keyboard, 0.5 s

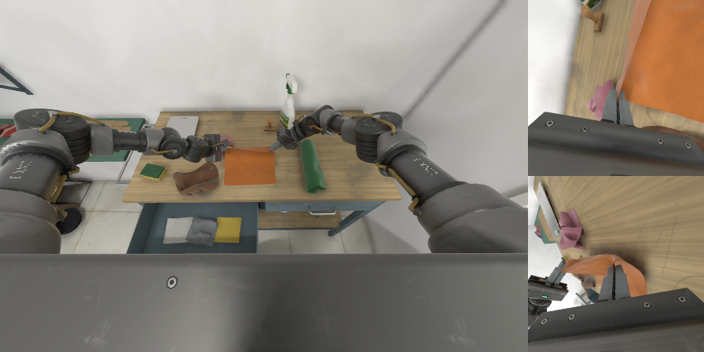R 41 649 545, -70 71 3, 71 70 4, 2. L -179 624 530, 31 71 64, 1 67 -74, 2. Base. Head 0 59. Camera 1573, 0 86 52, 100 0 0

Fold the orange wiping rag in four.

R> r3 s16 k1 q2 l1 x2 L> f3 s17 x2
